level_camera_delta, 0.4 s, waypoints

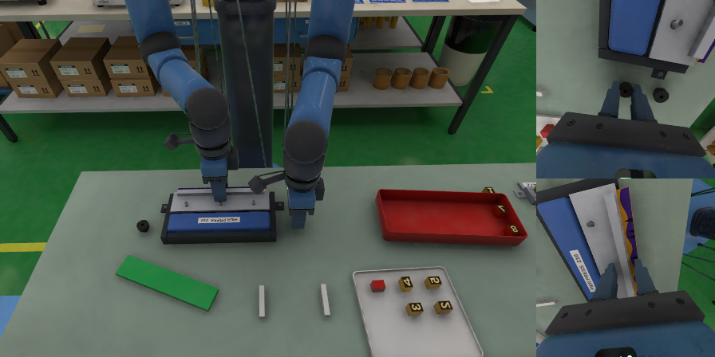R -110 579 489, 0 100 0, -3 0 100, 32. L 62 604 428, 0 100 0, -2 0 100, 23. Base. Camera 631, 0 74 67, 100 0 0

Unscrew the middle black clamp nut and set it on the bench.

R500500500500500500468 L500500500500500500519 B500500500
